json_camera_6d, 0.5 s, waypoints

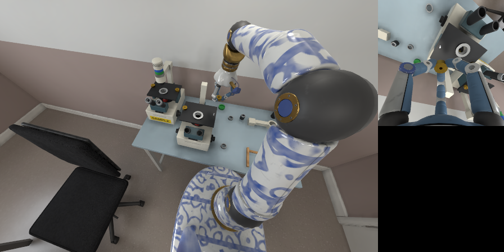R 141 -136 594, -6 55 83, -97 -24 9, 20, tips 0 -18 146, 16 9 146, -15 9 146. Base. Camera 717, 0 -56 -83
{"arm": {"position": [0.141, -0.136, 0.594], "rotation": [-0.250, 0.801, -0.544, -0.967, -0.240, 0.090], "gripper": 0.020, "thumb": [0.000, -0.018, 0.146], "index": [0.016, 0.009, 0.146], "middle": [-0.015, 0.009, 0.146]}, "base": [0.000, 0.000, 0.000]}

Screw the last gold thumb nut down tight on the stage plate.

{"arm": {"position": [0.141, -0.094, 0.654], "rotation": [-0.253, 0.799, -0.546, -0.966, -0.243, 0.092], "gripper": 0.006, "thumb": [0.000, 0.006, 0.132], "index": [-0.012, -0.009, 0.125], "middle": [0.012, -0.009, 0.125]}, "base": [0.000, 0.000, 0.000]}
